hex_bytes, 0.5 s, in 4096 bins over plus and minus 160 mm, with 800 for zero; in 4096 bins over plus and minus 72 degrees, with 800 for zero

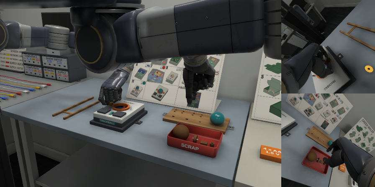R 153 228 644, 0 100 0, 48 0 88, 12, tips 15 28 124, 15 66 126, 6 44 74, -10 40 66, -21 39 59. L -115 333 849, 0 100 0, 66 0 75, 11, tips 17 -28 107, 17 -65 108, 6 -43 67, -10 -41 59, -22 -40 53. Base. Camera 382, 0 32 95, 100 0 0

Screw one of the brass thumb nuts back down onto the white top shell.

800800800800800800DF58008008008008008008008008008008008008008008008058237DF7FE7FF203E338008008008008008008007F883A80281384180080881C800800800
